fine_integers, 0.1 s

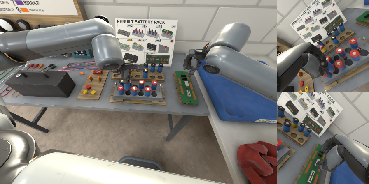R 559 -173 164, 0 -1 -100, 100 9 0, 37, tips 17 20 123, 26 73 125, 6 74 125, -13 40 67. L 465 126 146, -1 0 -100, -100 -10 1, 24, tips 17 -27 123, 25 -68 125, 6 -67 124, -13 -42 57. Base. Head 9 52. Camera 124 12 495, 61 10 -78, 16 -99 0
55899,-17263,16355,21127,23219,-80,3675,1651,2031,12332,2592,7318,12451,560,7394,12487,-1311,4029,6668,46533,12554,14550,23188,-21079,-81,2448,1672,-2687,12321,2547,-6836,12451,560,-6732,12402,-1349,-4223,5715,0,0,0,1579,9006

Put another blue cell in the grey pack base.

55920,-17244,16331,21128,23221,-89,3704,1664,2099,12334,2564,7319,12448,560,7325,12484,-1313,4027,6677,46512,12542,11943,23178,-21089,-61,996,1798,-4052,12003,2454,-6010,12258,560,-6116,12203,-1333,-4186,5745,0,0,1,1572,9004
